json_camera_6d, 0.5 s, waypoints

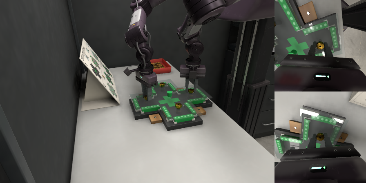R 46 23 908, 7 88 47, -51 -37 77, 26. L 262 -9 944, 6 88 46, 98 4 -20, 26. Base. Camera 511, -6 -88 -46
{"right": {"position": [0.046, 0.023, 0.908], "rotation": [-0.855, 0.292, -0.429, -0.515, -0.370, 0.773], "gripper": 0.026}, "left": {"position": [0.262, -0.009, 0.944], "rotation": [0.195, -0.466, 0.863, 0.979, 0.040, -0.200], "gripper": 0.026}, "base": [0.000, 0.000, 0.000]}

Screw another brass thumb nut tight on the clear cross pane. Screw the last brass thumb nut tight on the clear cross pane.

{"right": {"position": [0.046, 0.023, 0.908], "rotation": [-0.854, 0.294, -0.430, -0.516, -0.370, 0.773], "gripper": 0.044}, "left": {"position": [0.262, -0.010, 0.944], "rotation": [0.194, -0.465, 0.864, 0.979, 0.038, -0.199], "gripper": 0.044}, "base": [0.000, 0.000, 0.000]}
